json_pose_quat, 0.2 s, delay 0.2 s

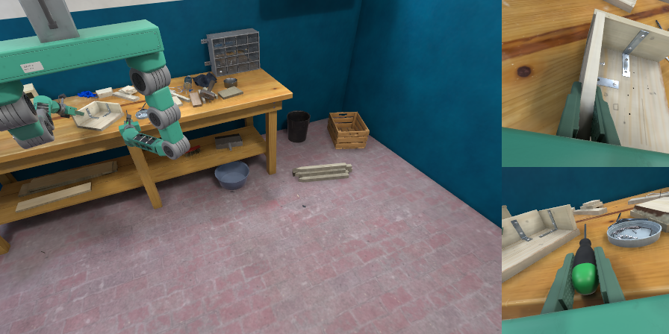R 543 -115 826, 99 -10 -6, -10 -99 1, 27. L 750 118 860, 50 -58 -64, -76 -65 0, 14. Base. Camera -1108 -61 1604, 68 -37 -64, -51 -86 -5
{"right": {"position": [0.543, -0.115, 0.826], "rotation": [0.039, 0.727, -0.032, 0.685], "gripper": 0.027}, "left": {"position": [0.750, 0.118, 0.860], "rotation": [0.177, 0.821, -0.381, 0.386], "gripper": 0.014}, "base": [0.000, 0.000, 0.000]}

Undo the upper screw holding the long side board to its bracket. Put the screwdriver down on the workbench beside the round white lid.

{"right": {"position": [0.542, -0.115, 0.816], "rotation": [0.039, 0.727, -0.033, 0.685], "gripper": 0.042}, "left": {"position": [0.746, 0.117, 0.855], "rotation": [0.178, 0.822, -0.383, 0.382], "gripper": 0.000}}
